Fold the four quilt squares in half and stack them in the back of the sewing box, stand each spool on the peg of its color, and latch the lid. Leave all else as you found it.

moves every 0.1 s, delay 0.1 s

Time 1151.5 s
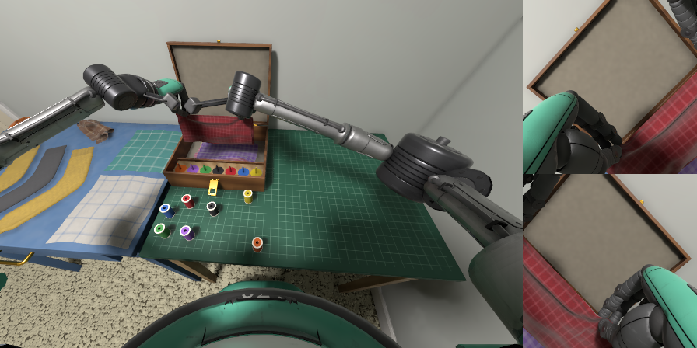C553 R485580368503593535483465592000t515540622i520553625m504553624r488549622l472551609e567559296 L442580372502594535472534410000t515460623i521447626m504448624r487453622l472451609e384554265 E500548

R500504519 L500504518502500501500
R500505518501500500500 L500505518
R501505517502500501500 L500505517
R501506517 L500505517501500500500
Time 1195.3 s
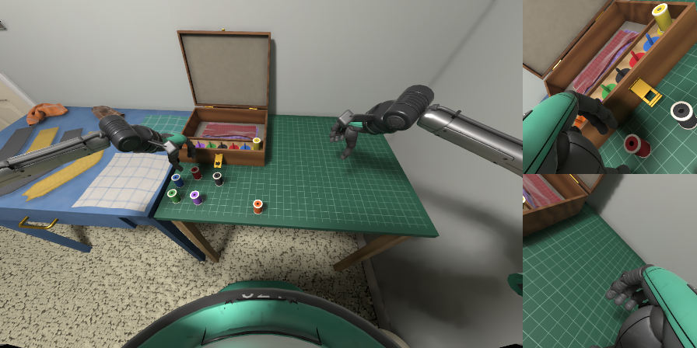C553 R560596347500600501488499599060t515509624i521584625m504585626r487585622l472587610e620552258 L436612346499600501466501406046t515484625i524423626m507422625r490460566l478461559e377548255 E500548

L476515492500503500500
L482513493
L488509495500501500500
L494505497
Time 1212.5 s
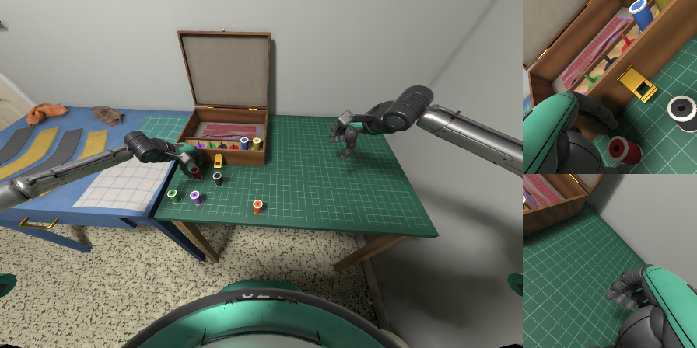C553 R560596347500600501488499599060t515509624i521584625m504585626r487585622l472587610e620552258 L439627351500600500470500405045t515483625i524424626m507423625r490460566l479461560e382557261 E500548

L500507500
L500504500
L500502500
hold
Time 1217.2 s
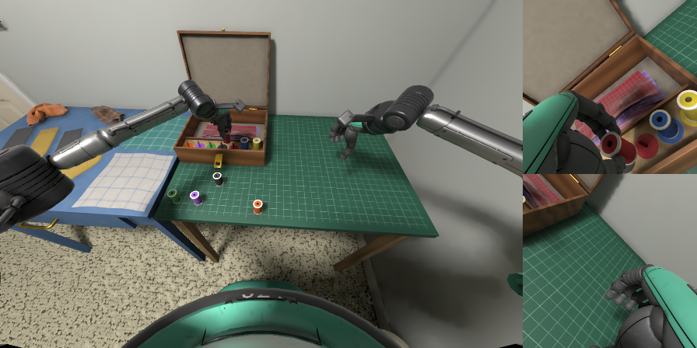C553 R560596347500600500488500599060t515509624i521584625m504585626r487585622l472587610e619552258 L471605376501600503489503401021t514472624i524436626m505436625r490457556l478458551e409558288 E500548

L506503505
hold
hold
hold
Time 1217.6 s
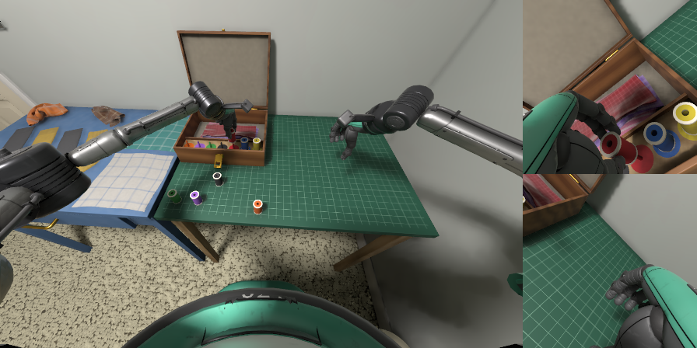C553 R560596347500600501488499599060t515509624i521584625m504585626r487585622l472587610e620552258 L473607378501600504490504401021t514472624i524436626m505436625r490457556l478458551e410559289 E500548

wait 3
L500500500
L501501500
L501502500
L501503501t502480494i498513496
L500503501
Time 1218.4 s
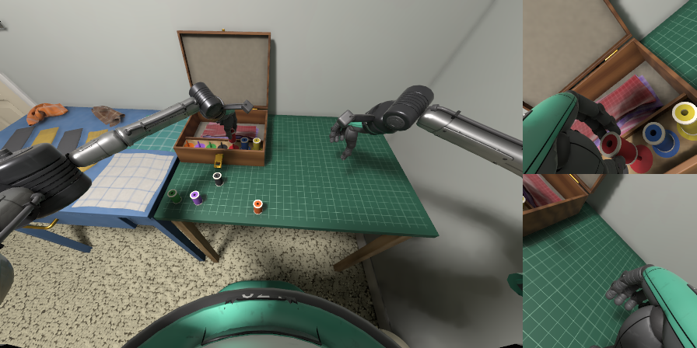C553 R560596347500600501488500599060t515509624i521584625m504585626r487585622l472587610e620552258 L473607378501600504490504401021t514472624i524436626m505436625r490457556l478458551e411559289 E500548

L500504500
L500504499
L501504499
L500504500
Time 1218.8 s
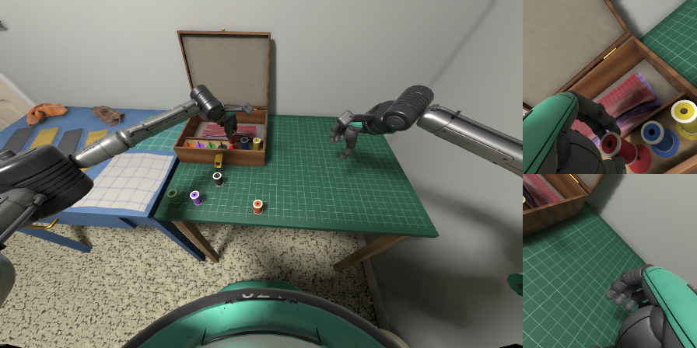C553 R560596347500600500488500599060t515509624i521584625m504585626r487585622l472587610e620552258 L473609379501600504490504401021t514472624i524436626m505436625r490457556l478458551e411559289 E500548

L500504500
L500503500
L500503500
L500504500
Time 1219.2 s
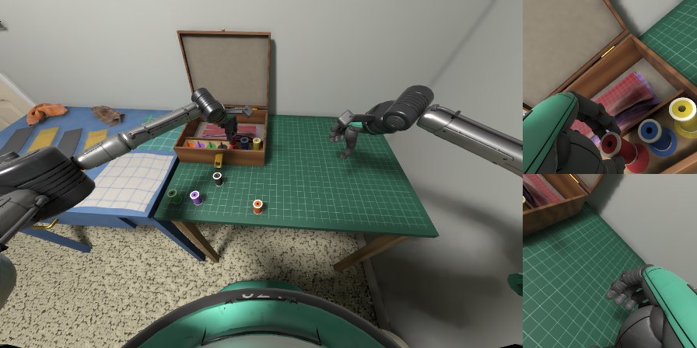C553 R560596347500600501488500599060t515509624i521584625m504585626r487585622l472587610e619552258 L473611379501600504490504401021t514472624i524436626m505436625r490457556l478458551e411560289 E500548

L500504500
L500504500
L500504500
L499504500
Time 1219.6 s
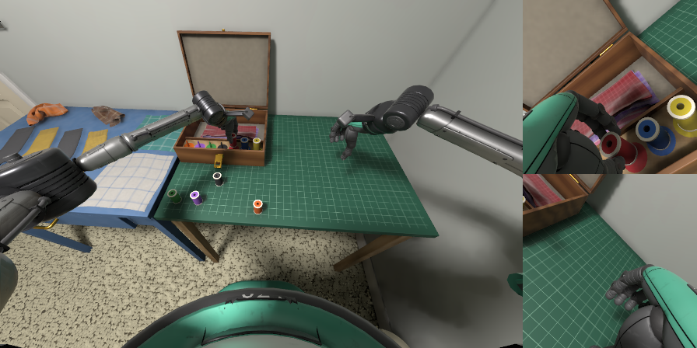C553 R560596347500600501488499599060t515509624i521584625m504585626r487585622l472587610e620552258 L473613379501600504490504401021t514472624i524436626m505436625r490457556l478458551e412561289 E500548

L499503500
L500503500
L500504500i498514495m501507498
L500504500
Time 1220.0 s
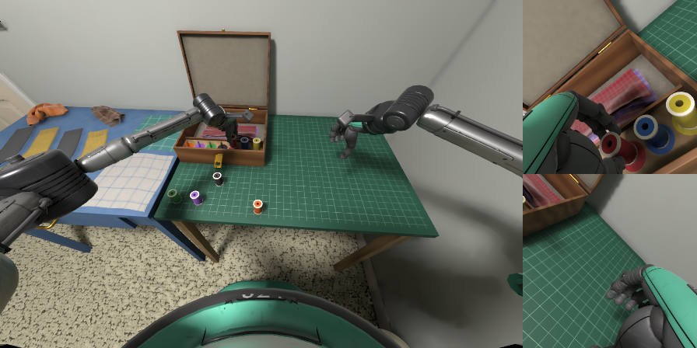C553 R560596347500600501488499599060t515509624i521584625m504585626r487585622l472587610e620552258 L473614379501600504490504401021t514472624i524436626m505436625r490457556l478458551e412562289 E500548

L500504500
L500504500
L500504500
L500503500
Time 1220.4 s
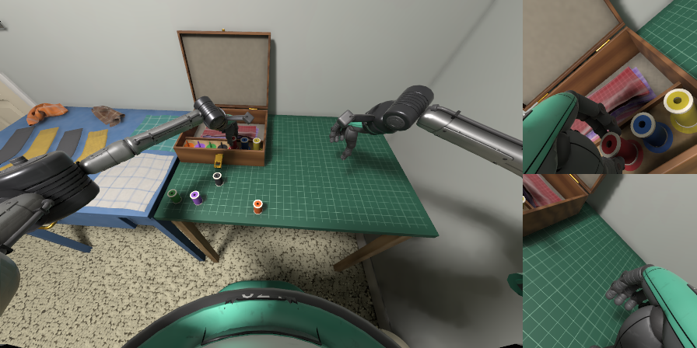C553 R560596347500600501488499599060t515509624i521584625m504585626r487585622l472587610e620552258 L473616379501600504490504401021t513473624i524437625m507436625r490457556l478458551e412563288 E500548

L500502500
L500502500t505480494
hold
L500500500
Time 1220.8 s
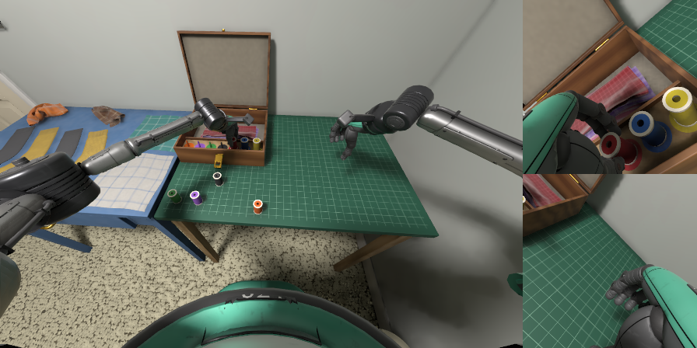C553 R560596347500600501488499599060t515509624i521584625m504585626r487585622l472587610e620552258 L473617379501600505490505401021t513473624i524437625m507436625r490457556l478458551e412563288 E500548

hold
hold
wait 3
Lt503484496i498510497m499505498
Lt501495499i499503499m500502499
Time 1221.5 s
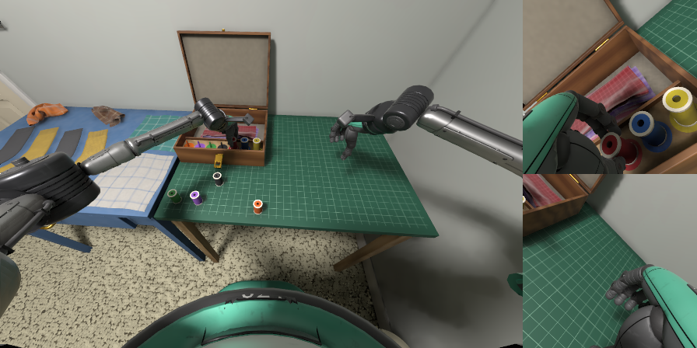C553 R560596347500600501488499599060t515509624i521584625m504585626r487585622l472587610e620552258 L473617379501600505490505401021t514473624i524437625m507437625r490457556l478458551e412563288 E500548

Lt500501500i500499500m500499500
Lt500501500i500499500
Lt500501500i500498500m500498500
Lt500502500i500498500m500497500
Lt501505500i500494500m500493500r500501501l500501501
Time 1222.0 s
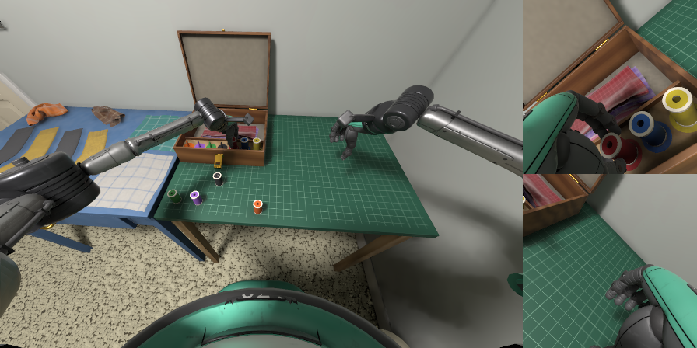C553 R560596347500600501488499599060t515509624i521584625m504585626r487585622l472587610e619552258 L473617378501600504490505401025t514476625i524435625m507435625r490457556l478458551e412563288 E500548

Lt501506500i500492500m500492500r500500503
Lt501503500r500502506l500501504
Li499497500r500501504l500501503
Lr500503504l501501506
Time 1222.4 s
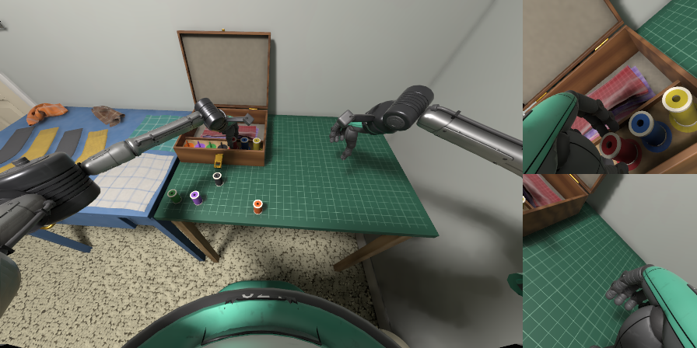C553 R560596347500600500488500599060t515509624i521584625m504585626r487585622l472587610e620552258 L473617378501600504490504401039t515481625i524427625m507427625r490458560l478460553e412563288 E500548

Lt500499500r500502504
Ll501501504
Lr500500502l500500502
Lr500499501l500500501
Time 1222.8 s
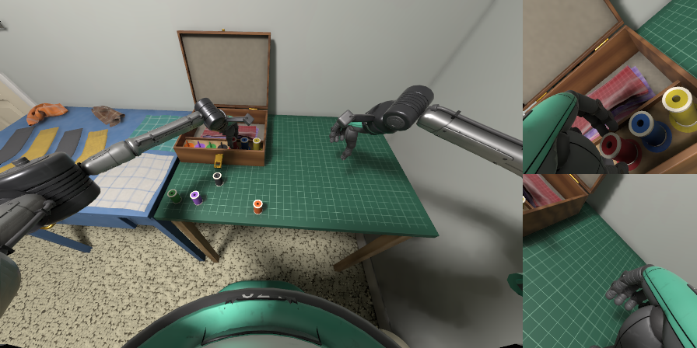C553 R560596347500600500488500599060t515509624i521584625m504585626r487585622l472587610e620552258 L473617378501600504490504401038t515480625i523427625m507426625r490461565l479461559e412563288 E500548

Lr500499501
hold
L500499500t500502500i500498500m500498500
L500494500t500504500i500497500m500497500
L500489500
L499485499500501500500
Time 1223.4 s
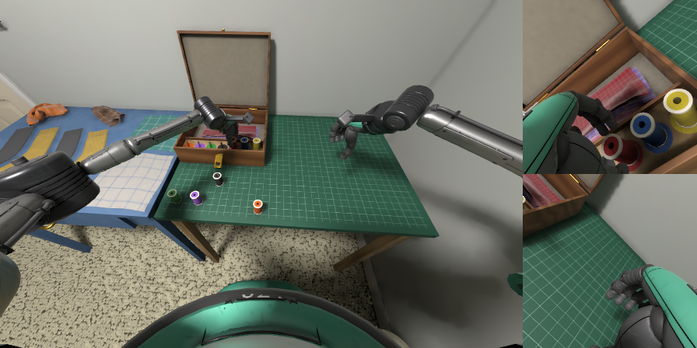C553 R560596347500600500488500599060t515509624i521584625m504585626r487585622l472587610e620552258 L473615379501600504490505401044t515483625i523424625m507424625r490460566l479461559e412562288 E500548

L499482496500503500500
L495483486500507500500
L492485477499511500500
L491492475499513501500
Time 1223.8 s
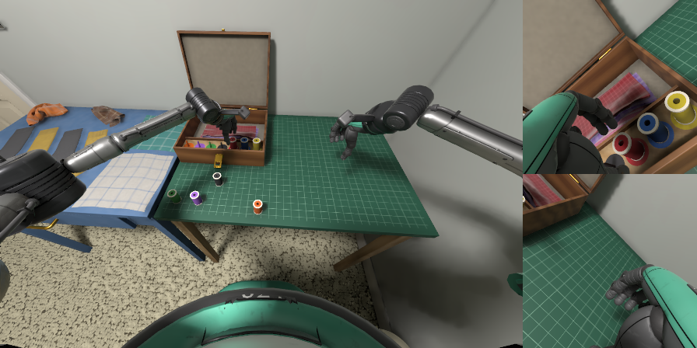C553 R560596346500600500488500599060t515509624i521584625m504585626r487585622l472587610e619552258 L471608373501600504480504402045t515483625i523424625m507423625r490460566l479461559e405560285 E500548

L492498478499513501500
L494501481499514500500
L495502483499514500500
L494503484499514500500
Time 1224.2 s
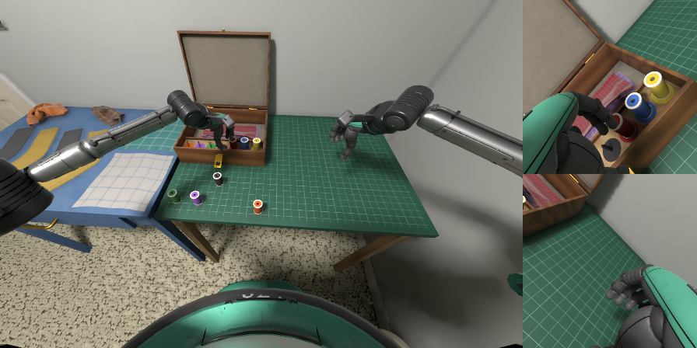C553 R560596347500600500488500599060t515509624i521584625m504585626r487585622l472587610e620552258 L468608364501600504460503408045t515483625i523424625m507423625r490460566l479461559e397558280 E500548

L494503484498514500500
L494504484498514500500e488494491
L495505484499514500500e489494491
L494505483499513500500
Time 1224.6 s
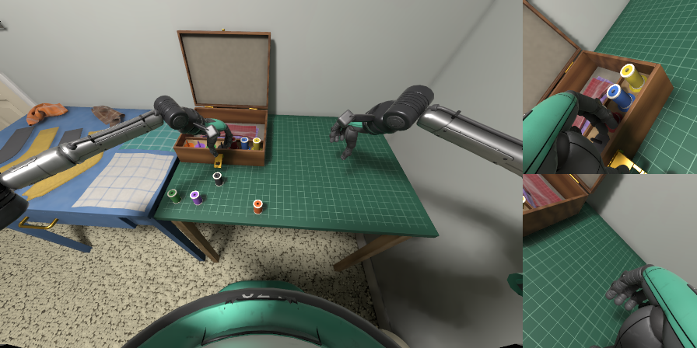C553 R560596346500600500488500599060t515509624i521584625m504585626r487585622l472587610e620552258 L466609358501600502444502417045t515483625i523424625m507423625r490460566l479461559e393557277 E500548

L494506483499513500500
L494510482499512501500
L493513482499509501500
L494516483499507500500
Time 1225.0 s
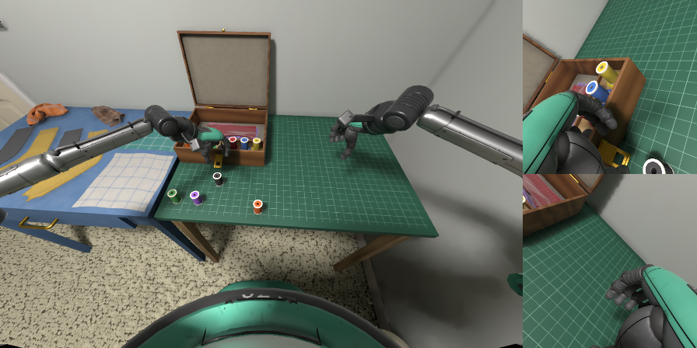C553 R560596347500600500488500599060t515509624i521584625m504585626r487585622l472587610e620552258 L463614350500600501429500430045t515483625i523424625m507423625r490460566l479461559e388556271 E500548

L495518484499506500500
L496515488500504500500
L497510492500503500500
L498505496
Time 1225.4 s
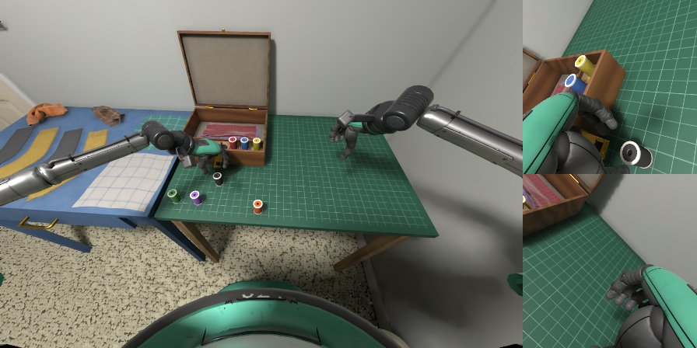C553 R560596347500600500488500599060t515509624i521584625m504585626r487585622l472587610e620552258 L461620345500600500424500435045t515483625i523424625m507423625r490460566l479461559e387557268 E500548

hold
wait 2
L501501499
L500503498
L500506498
